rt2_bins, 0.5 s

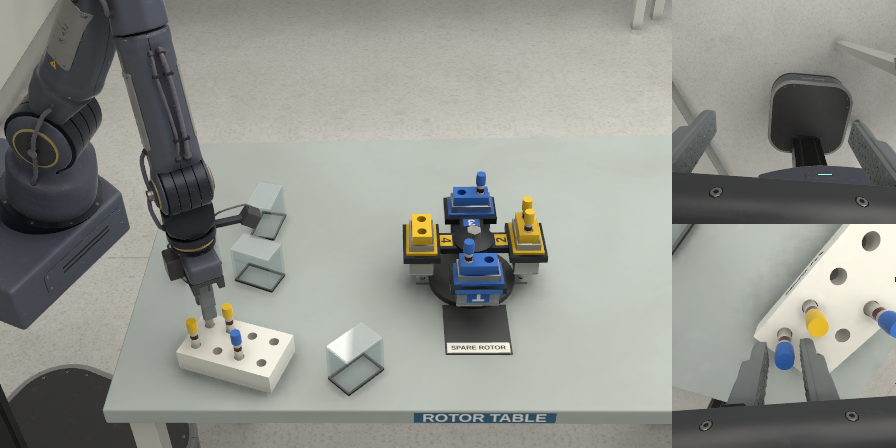R 22 -454 81, 0 1 -100, -63 -78 -1, 26. L 434 186 362, 0 0 -100, 0 -100 0, 110. Base. Camera -719 -1106 1015, 67 38 -64, 45 -89 -5

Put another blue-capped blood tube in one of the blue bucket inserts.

0 128 128 126 127 127 128 240 128 128 128 128 128 128 0 128 128 128
